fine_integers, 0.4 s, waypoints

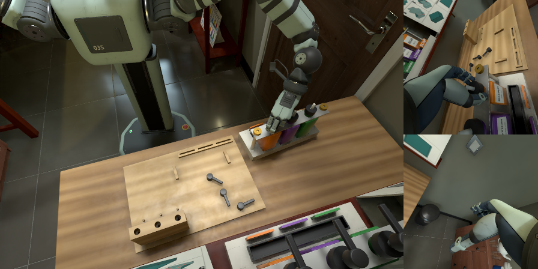R 475 -329 1239, 1 1 -100, 96 -29 0, 81, tips 13 -10 103, 18 89 104, 3 90 105, -11 90 102. L 413 513 942, -1 0 -100, -82 57 0, 38, tips 22 -15 104, 19 -66 105, 5 -64 105, -8 -34 49. Base. Camera 813 277 1536, -54 1 -84, 7 100 -3
47540,-32892,123877,-25209,-18738,-131,8060,1255,-1035,10329,1774,8898,10428,332,8962,10528,-1053,8989,10218,41297,51271,94237,14574,-27769,-16,3754,2223,-1506,10426,1913,-6634,10513,453,-6406,10478,-776,-3431,4861,0,0,0

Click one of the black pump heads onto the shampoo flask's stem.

47545,-32863,123880,-25184,-18766,-148,8060,1251,-1033,10330,1776,8897,10428,329,8961,10529,-1056,8988,10219,41476,51393,94795,14560,-27790,-24,4426,1336,-1087,10428,2013,-6767,10512,506,-6805,10472,-874,-3402,5459,23,17,-7
